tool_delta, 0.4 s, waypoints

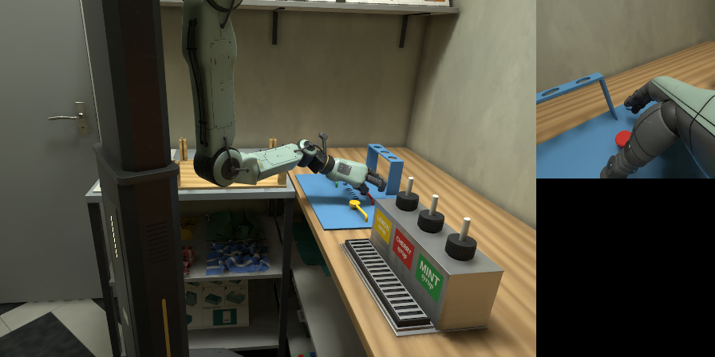R 345 478 1187, 53 64 55, 78 -11 -62, 111, tips 20 -12 148, 30 121 151, 8 116 150, -13 48 79. Base. Camera 533, 1 37 93, 100 -3 0

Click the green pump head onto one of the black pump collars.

R503496499503498498501t500502501i502499500m501500500r500500500 B500500500
